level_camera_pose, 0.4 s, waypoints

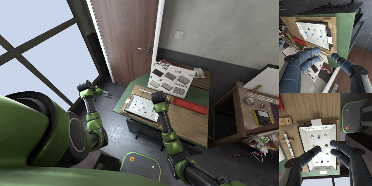R 137 739 392, 0 100 0, -37 0 -93, 21, tips 0 -20 145, 12 19 147, -12 19 147. L -254 745 494, 69 72 10, -65 54 54, 26, tips 0 22 145, 12 -21 147, -12 -21 147. Base. Camera 1800, 0 82 58, 100 0 0
R534685348500600500463500407021t500500500i500500500m500500500 L436686374569572510435554554026t500500500i500500500m500500500 B500500500

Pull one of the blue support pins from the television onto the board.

R534685348500600500462500408021 L436686373569572510435554554026t500501500 B547495496
